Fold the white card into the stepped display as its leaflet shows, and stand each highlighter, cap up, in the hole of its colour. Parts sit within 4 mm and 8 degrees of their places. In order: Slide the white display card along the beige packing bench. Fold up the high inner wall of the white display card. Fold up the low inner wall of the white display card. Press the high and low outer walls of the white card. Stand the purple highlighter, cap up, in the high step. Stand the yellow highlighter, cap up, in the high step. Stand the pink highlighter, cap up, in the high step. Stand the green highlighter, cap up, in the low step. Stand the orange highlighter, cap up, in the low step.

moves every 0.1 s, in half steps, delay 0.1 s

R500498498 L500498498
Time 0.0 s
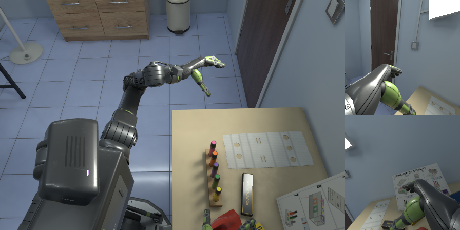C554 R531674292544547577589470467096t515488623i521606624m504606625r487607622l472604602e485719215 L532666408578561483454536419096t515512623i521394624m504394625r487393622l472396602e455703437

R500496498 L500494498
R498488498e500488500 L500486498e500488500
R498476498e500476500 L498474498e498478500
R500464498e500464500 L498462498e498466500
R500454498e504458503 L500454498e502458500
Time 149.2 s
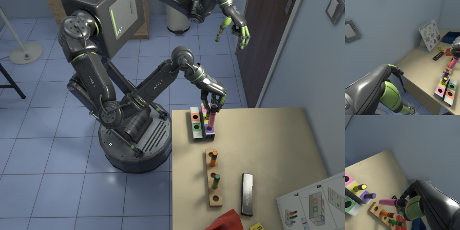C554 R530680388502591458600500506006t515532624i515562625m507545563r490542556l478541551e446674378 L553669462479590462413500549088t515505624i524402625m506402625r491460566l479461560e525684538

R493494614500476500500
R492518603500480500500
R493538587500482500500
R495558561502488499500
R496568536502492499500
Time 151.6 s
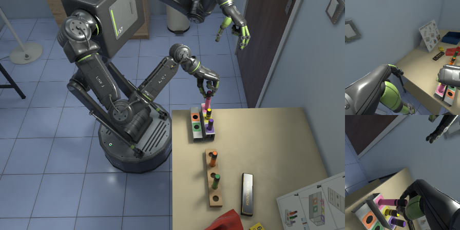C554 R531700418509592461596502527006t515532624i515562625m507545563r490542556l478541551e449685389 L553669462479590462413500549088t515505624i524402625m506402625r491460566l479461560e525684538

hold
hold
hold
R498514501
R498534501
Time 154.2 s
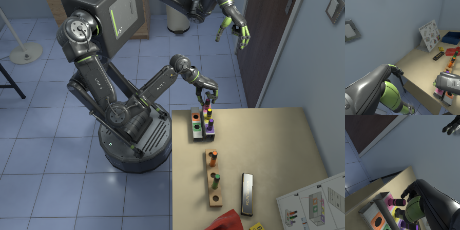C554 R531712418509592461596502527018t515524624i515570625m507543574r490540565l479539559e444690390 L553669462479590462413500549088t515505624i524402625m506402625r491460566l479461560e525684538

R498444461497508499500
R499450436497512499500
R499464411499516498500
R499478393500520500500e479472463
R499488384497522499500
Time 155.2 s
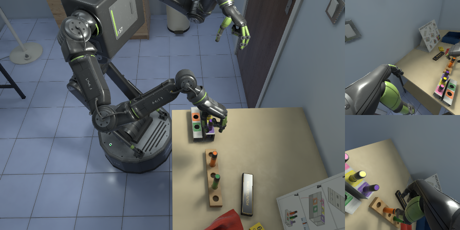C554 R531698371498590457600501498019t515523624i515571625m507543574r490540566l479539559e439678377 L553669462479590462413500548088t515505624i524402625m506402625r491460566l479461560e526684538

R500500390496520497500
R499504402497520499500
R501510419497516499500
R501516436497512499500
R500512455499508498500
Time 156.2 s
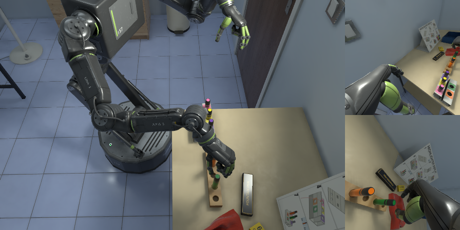C554 R531701334489590457597500474019t515523624i515571625m507543574r490540566l479539559e441673375 L553669462479590462413500549088t515505624i524402625m506402625r491460566l479461560e526684538

hold
hold
hold
R498498505
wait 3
R498510501
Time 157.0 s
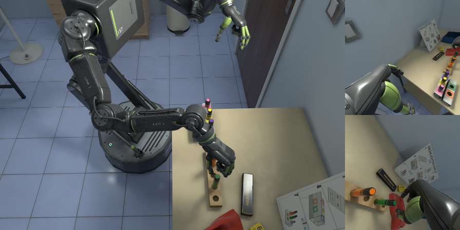C554 R531702335489590457597500474019t515523624i515571625m507543574r490540566l479539559e441673375 L553669462479590462413500548088t515505624i524402625m506402625r491460566l479461560e526684538

R498524501
R497538499t501505499i501496499r500500499
R497540499t500502500i500497500r499500500
R496534500t500503500i500497500
R498520501t501507499i501494499m500500497r500501498l500501498
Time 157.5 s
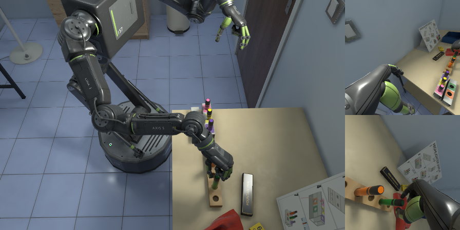C554 R531710334489590457597500474015t515526624i515568625m507543574r490540566l478539559e440676376 L553669462479590462413500548088t515505624i524402625m506402625r491460566l479461560e526684538

R499510503t500501500i500499500m499500500r501500500l501500500
Rt500498501i500501501m500500501r500500501
Ri499503501m500500502
Rt500503500i500497500
Rt500506500i500495500
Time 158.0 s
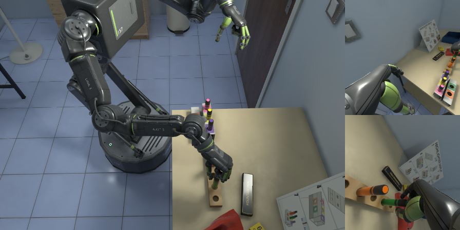C554 R531713334489590457597500474014t515527625i515567625m506543574r490540566l479539559e440677377 L553669462479590462413500549088t515505624i524402625m506402625r491460566l479461560e526684538

Rt500506500i500495500
Rt500504500i500495500
Rt500501500i500498500
Rt500505498i500494498m500500499r500500499
Rt501510497i501490497m500500497r500500497l500500498
Rt501513496i502488496
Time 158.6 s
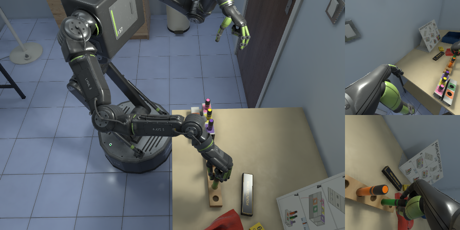C554 R531713334489590457597500474007t515531624i515562625m506543574r490540566l479539559e440677377 L553669462479590462413500549088t515505624i524402625m506402625r491460566l479461560e526684538

Rm500500497r500500497l501500497
Rt501513496i502488496m500500497r500500497l501501497
Rm500500497
Rm500500497r500500497l500500498
Rm500500497r500500497l500500498
R498496501
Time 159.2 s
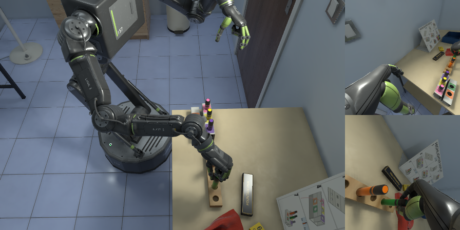C554 R531713334489590457597500474005t515532624i516562625m507544568r490540560l479539555e440677377 L553669462479590462413500549088t515505624i524402625m506402625r491460566l479461560e526684538

R496490502m500500497r500501497l500501498
R496480502
R496460506
R497440511m500501498r500501499l500501499
R494420523e502472486
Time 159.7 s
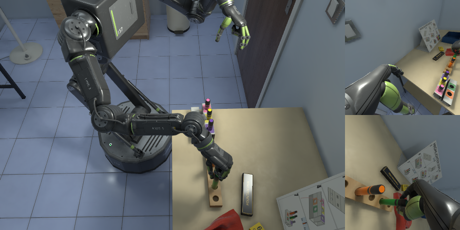C554 R531708335489590457597500474005t515532624i515562625m507544565r490541557l478540552e440676376 L553669462479590462413500549088t515505624i524402625m506402625r491460566l479461560e526684538

R491406536
R487402549500498500500r500501499l500501499
R486408561
R484430575
R483456590501498502500
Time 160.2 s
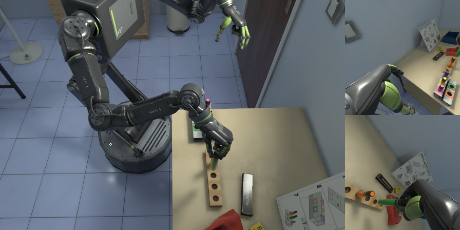C554 R528685345490590457597499475006t515532624i515562625m507545563r490542556l478542551e440669373 L553669462479590462413500549088t515505624i524402625m506402625r491460566l479461560e526684538

R482488601
R480514607501498502500
R479532609500498500500
R480544607500498500500
R481552604
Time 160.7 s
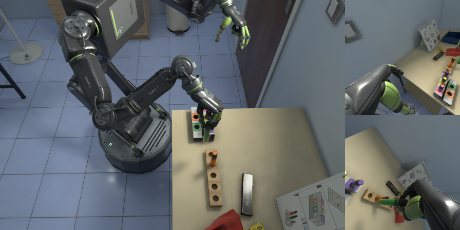C554 R524683372491590457597499477006t515532624i515562625m507545563r490542556l478542551e442674376 L553669462479590462413500549088t515505624i524402625m506402625r491460566l479461560e526684538

R480554598501498502500
R482554583
R486550565500498500500
R491538540
R496524518
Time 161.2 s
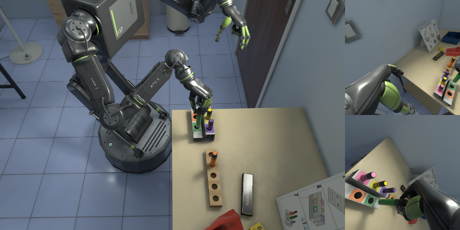C554 R520698396491589456598499479006t515532624i515562625m507545563r490542556l478542551e443685384 L553669462479590462413500549088t515505624i524402625m506402625r491460566l479461560e526684538

R498512505
hold
R498498501
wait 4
R497498499
hold
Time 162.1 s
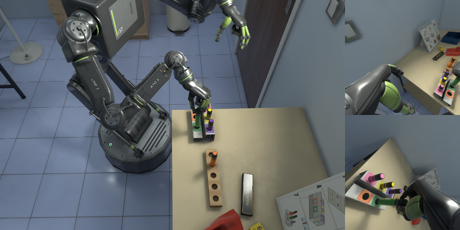C554 R519702399491590456598500479006t515532624i515562625m507545563r490542556l478542551e442686385 L553669462479590462413500549088t515505624i524402625m506402625r491460566l479461560e526684538

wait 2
R496504506502500499500e496498497
R495512512504500498500
R496514506
R500512496
R502510490
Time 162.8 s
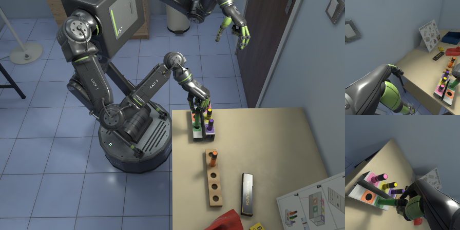C554 R519704400492590458598499479006t515532624i515562625m507545563r490542556l478542551e441687385 L553669462479590462413500549088t515505624i524402625m506402625r491460566l479461560e525684538

R500512491
R500510496
R499508503
hold
hold
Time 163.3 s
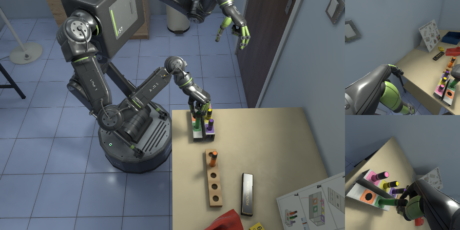C554 R519707398492590458598499479006t515532624i515562625m507545563r490542556l478542551e439688385 L553669462479590462413500548088t515505624i524402625m506402625r491460566l479461560e525684538

hold
R498514501499500498500
R500530500
R500528500
R500518500t500509497i501491497r500501500
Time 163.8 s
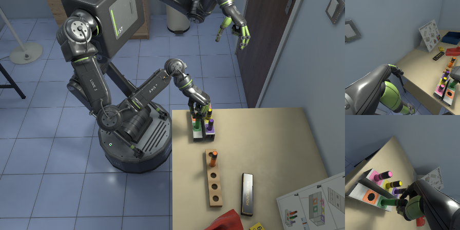C554 R519711399492590457598499479006t515532624i515562625m507545563r490542556l478542551e438689386 L553669462479590462413500548088t515505624i524402625m506402625r491460566l479461560e525684538

R498510501t500503499i500497499
Rt500499500i500501500r500499500
Rt500497500i500503500r500499500
Rt500496500i500504500
hold
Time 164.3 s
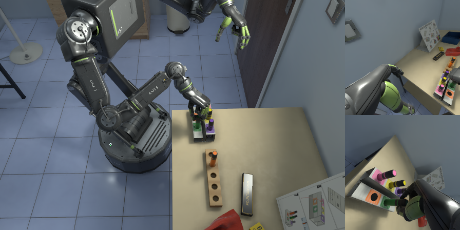C554 R520714399492590457598498479009t515531624i515564625m507545563r490542556l478542551e437690386 L553669462479590462413500548088t515505624i524402625m506402625r491460566l479461560e525684538

Rm500499503r500499502l500499502
Rt501498500m500499507r500499503l500499503
Rm500498507r500499507l501498506
Rt500499500m500498504l501499503
Rm500499503
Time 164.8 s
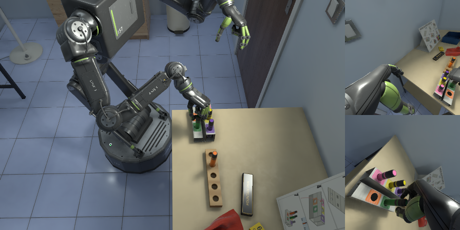C554 R520714399492590457598499479013t515527624i515567625m507543569r491541560l478541554e437690386 L553669462479590462413500549088t515505624i524402625m506402625r491460566l479461560e525684538

Rr500500502l500500502
Rm500500502r500500502
R498496501t500497500i500502500m499501502
R498488501r499500502l500500502
R500476500t500497500i500503500
R500460496m500501501r500500501
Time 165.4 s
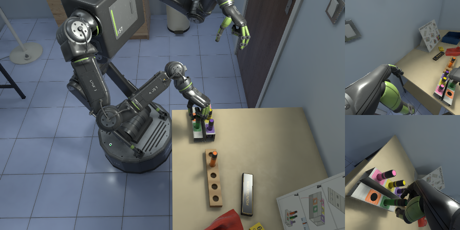C554 R520713399492590457598498479016t515525624i515569625m506543573r490540565l478540558e437690386 L553669462479590462413500549088t515505624i524402625m506402625r491460566l479461560e525684538

R502446490498500501500m500501501l501499501
R505442470498498501500
R511446447
R519462418501496502500
R525478400501496502500
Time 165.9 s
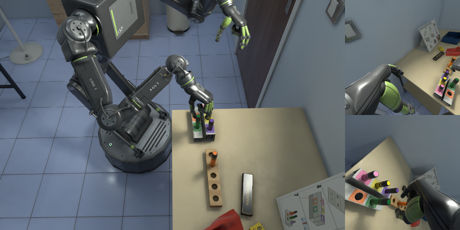C554 R522699390493590457598499481019t515523624i515571625m506544574r490540566l479539560e440682381 L553669462479590462413500548088t515505624i524402625m506402625r491460566l479461560e525684538

R528490392500496500500
R526496392502496499500
R522506406502496499500e490476480
R518514426499496498500
R512516449
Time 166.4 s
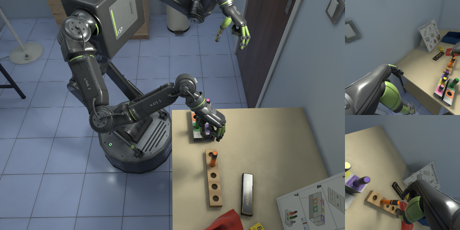C554 R529698364493591458599500484019t515523624i515571625m506544574r490540566l479539560e437677376 L553669462479590462413500548088t515505624i524402625m506402625r491460566l479461560e525684538

R507514474
R502508490
R499502498500500500500
hold
hold
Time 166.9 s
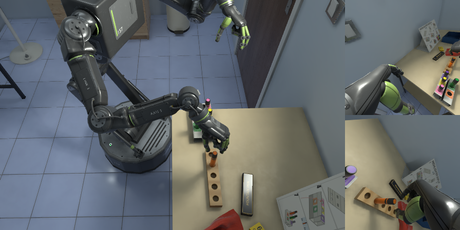C554 R531702356494590458599500485019t515523624i515571625m506544574r490540566l479539560e437676375 L553669462479590462413500549088t515505624i524402625m506402625r491460566l479461560e525684539

hold
hold
R499496503
R500496504
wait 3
R498512501
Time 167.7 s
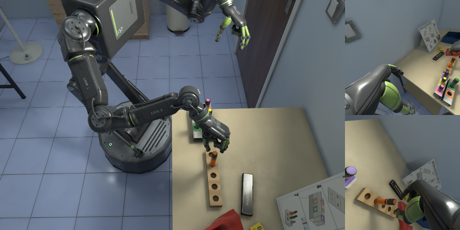C554 R531701356494590458599500485019t515523624i515571625m506544574r490540566l479539560e437676375 L553669462479590462413500548088t515505624i524402625m506402625r491460566l479461560e525684539

R498528501
R498540501t500504499i500495499m500500499r500500499l500500499
R501542502t500502500i499497500m500500501r499500500l499500500
R501536502t500503500i500497500m501500500r500500499l500500499
R498522501t500500501i500500501m500500501r500500501l500500501
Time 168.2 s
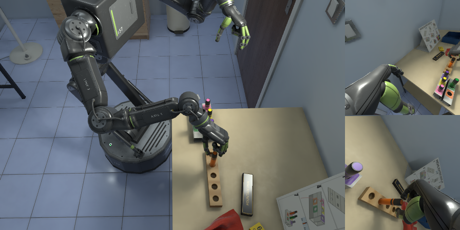C554 R531710356494590458599500485015t515525624i515568625m506543574r490540566l479539559e436679377 L553669462479590462413500548088t515505624i524402625m506402625r491460566l479461560e525684539

R496510502t500503500i500496499m500500499r500500499l501500500
Rt500499500i500501500m499500500r500500501
Rt500499500i500501500
Rt500503500i500497500m500500501
Ri500496500
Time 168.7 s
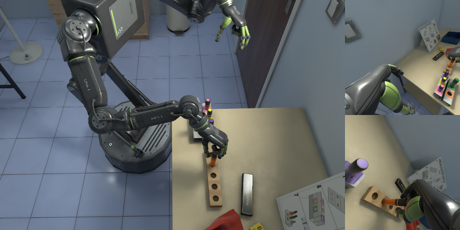C554 R531713356494590458599500485015t515526624i515568625m506543574r490540566l479539559e436680377 L553669462479590462413500549088t515505624i524402625m506402625r491460566l479461560e525684538

Ri500495500
Rt500504500i500496500
Ri500496500
Rt500499500i500499500
Rt500503499i500495498m500500499r500500499
Rt501508498i502490497m500500497r500500497l500500498
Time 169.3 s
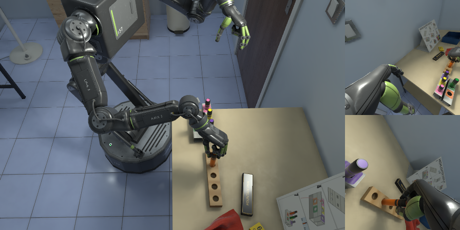C554 R531713356494590458599500485008t515530624i515563626m506543574r490540567l479539559e436680377 L553669462479590462413500549088t515505624i524402625m506402625r491460566l479461560e525684539

Rt501513496i502488496
Rm500500497r500500497l501500497
R498498501t501513496m500500497r500500497
Rm500500497r500500497l501501497
Rt501512497m500500497r500500497
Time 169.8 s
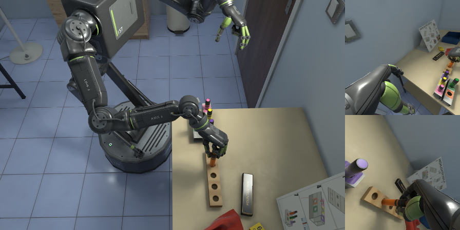C554 R531713356494590458599500485006t515531624i516561625m506544569r490540562l479539556e436680377 L553669462479590462413500549088t515505624i524402625m506402625r491460566l479461560e525684539

Rm500500497r500500497l500500498
Rm500500497r500500497l500500498
hold
R498494501m500500497r500501498l500501498
R500486500
R499472503
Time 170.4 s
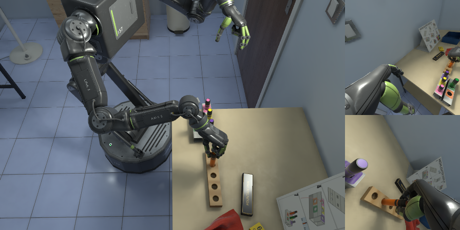C554 R531712356494590458599500485006t515531624i516561625m507544565r491540558l479540552e436680377 L553669462479590462413500549088t515505624i524402625m506402625r491460566l479461560e525684539

R497456508m500501498r499501499l500501499
R493442522500498500500
R489430539
R483426560r500501499
R481426577500498500500
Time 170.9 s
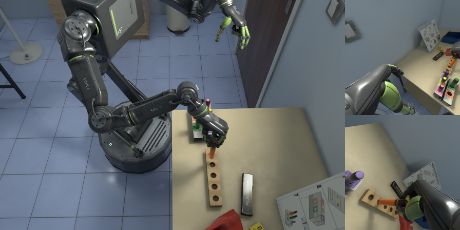C554 R530698362494590457599499486007t515531624i516561625m507545562r490541557l478542551e437677376 L553669462479590462413500549088t515505624i524402625m506402625r491460566l479461560e525684539

R479428587
R477432592501498502500
R477440595501498502500
R476454598
R477476599498498501500
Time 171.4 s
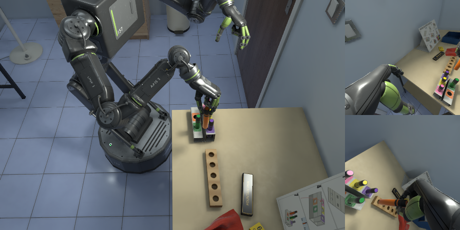C554 R524681386495590457599499488007t515531624i516561625m507545562r490542556l478542551e444674377 L553669462479590462413500549088t515505624i524402625m506402625r491460566l479461560e525684539

R477498599498496501500e536506527
R478526585
R482554565
R489574544503500501500
R493582526
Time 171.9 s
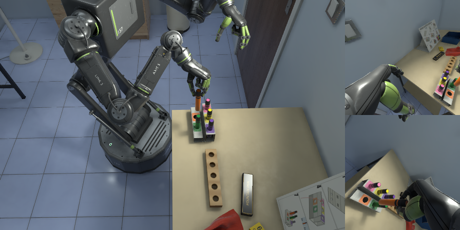C554 R519690410496590457599500490007t515531624i516561625m507545562r490542556l478542551e450681385 L553669462479590462413500549088t515505624i524402625m506402625r491460566l479461560e526684538

R494568514
R496544506500498500500
R496522502
hold
R498498501
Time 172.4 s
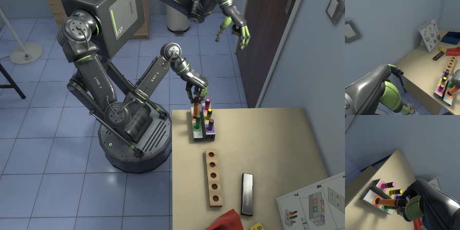C554 R518702411496590457600500490007t515531624i516561625m507545562r490542556l478542551e445686387 L553669462479590462413500549088t515505624i524402625m506402625r491460566l479461560e526684538

hold
hold
R498498501t502513496i501490497r500501500
hold
R497498499
hold
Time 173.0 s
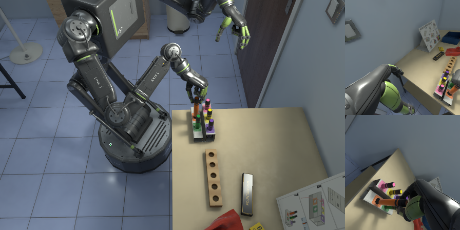C554 R519701412496590457600500491006t515531624i515561625m507545562r490543556l478542551e445686387 L553669462479590462413500549088t515505624i524402625m506402625r491460566l479461560e526684538

hold
hold
R498508505
R501518511503500501500
R503518505
R503514496
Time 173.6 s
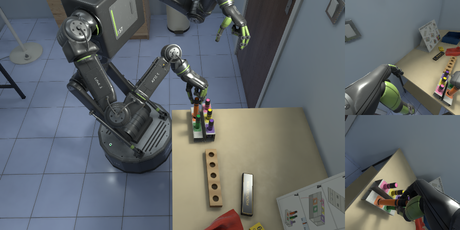C554 R519704413495591458600501491006t515532624i515561625m507545562r490543556l478542551e445687387 L553669462479590462413500549088t515505624i524402625m506402625r491460566l479461560e526684538

R502512490
R502510490
R500508496
R496508502
hold
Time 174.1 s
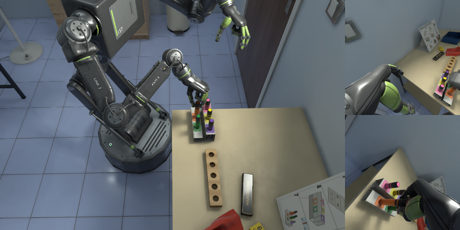C554 R520708411495591458600501491006t515532624i515561625m507545562r490543556l478542551e443688387 L553669462479590462413500549088t515505624i524402625m506402625r491460566l479461560e526684538

hold
hold
R501514502501500502500
R503528501
R501528502
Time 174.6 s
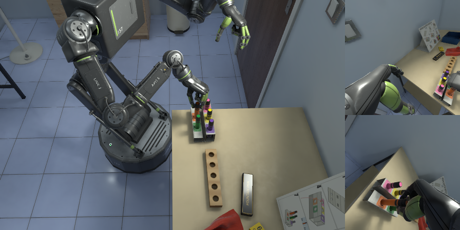C554 R520711411495591459600502491006t515532624i515561625m507545562r490543556l478542551e443689388 L553669462479590462413500549088t515505624i524402625m506402625r491460566l479461560e526684538

R498520501t501509498i501491498
Rt500503499i500497499
Rt500499500i500501500
Rt500497500i500503500
Rt501497500i500503500
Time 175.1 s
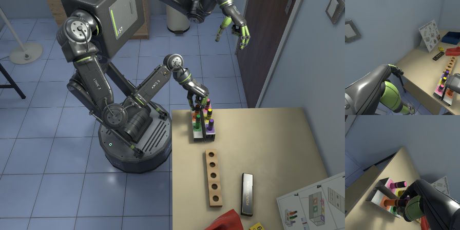C554 R520714411495591459600502491009t515530624i515563625m507545562r490543556l478542551e441690388 L553669462479590462413500549088t515505624i524402625m506402625r491460566l479461560e526684538

hold
Rt500499500i500502500m500499503r500499502l500499501
Rt500499500i500502500m500499506r500497504l500499503
Rm500500507r500498506l501497504
Rm500500507r500499504l501499505
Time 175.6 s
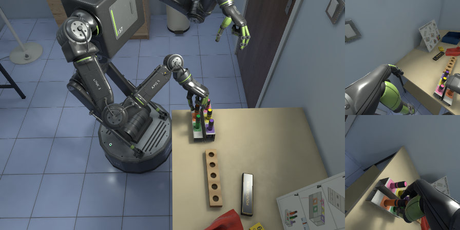C554 R520714411495591459600502491013t516528624i515567625m507544568r490540560l478540554e441690388 L553669462479590462413500549088t515505624i524402625m506402625r491460566l479461560e526684538

Rt500499501
Rm500499504r500500502l500499503
Rm499500502r500500502l500500502
Rt500497500i500502500m499500502r500500502l500500502
R498490501r500500502
R498478501t500497500i500503500m500500501r500500502l500500501
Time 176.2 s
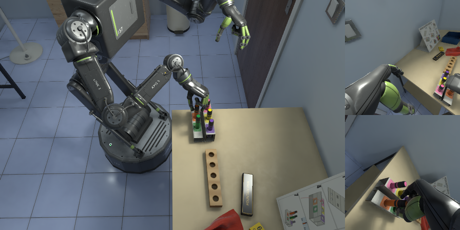C554 R520714411495591459600502491014t515526625i515568625m506543573r490540564l479539558e441690388 L553669462479590462413500549088t515505624i524402625m506402625r491460566l479461560e526684538

R499462498
R497450495t500497500i500503500e517476489
R492440484
R485436470t500496500i500504500
R478442453
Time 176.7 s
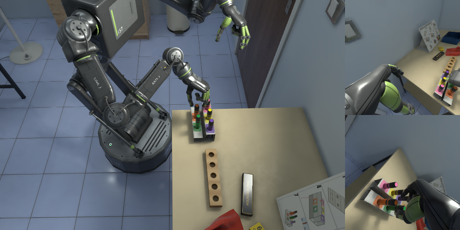C554 R520704410495591459600501491021t515522625i516572625m506543574r490540566l479539559e444686386 L553669462479590462413500549088t515505624i524402625m506402625r491460566l479461560e525684538

R474452435t500495500i500505500
R471462425i499504500
R469468422t500496500i499504500
R467472422t500497500
R470474428
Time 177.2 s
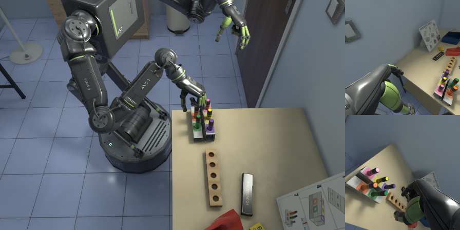C554 R512691390495591459600501491030t515516625i515578626m506543574r490540566l479539559e432677374 L553669462479590462413500549088t515505624i524402625m506402625r491460566l479461560e525684538

R476478445
R484486463
R493492481
hold
hold
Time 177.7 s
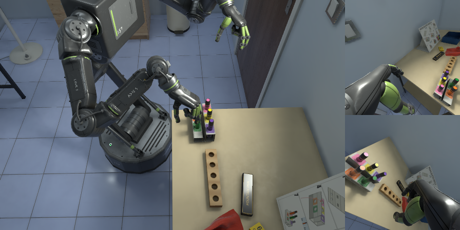C554 R507687378495591459600501491031t515514625i515579626m506543574r490540566l479539559e425674370 L553669462479590462413500548088t515505624i524402625m506402625r491460566l479461560e525684538

hold
hold
hold
hold
hold
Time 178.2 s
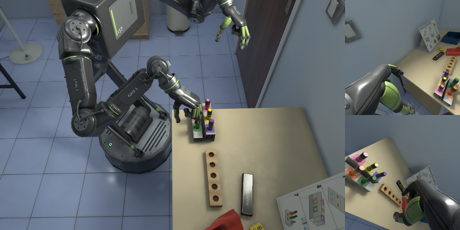C554 R508687378495591459600501491032t515514625i515579626m506543574r490540566l479539559e425674370 L553669462479590462413500549088t515505624i524402625m506402625r491460566l479461560e525684538

hold
hold
hold
hold
hold
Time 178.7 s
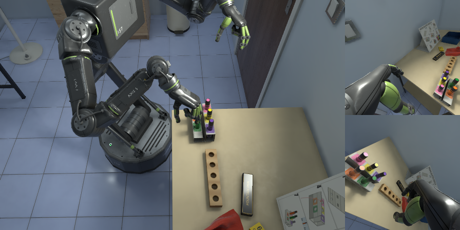C554 R508687379495591459600501491032t515514625i515579626m506543574r490540566l479539559e425674370 L553669462479590462413500549088t515505624i524402625m506402625r491460566l479461560e525684538

done
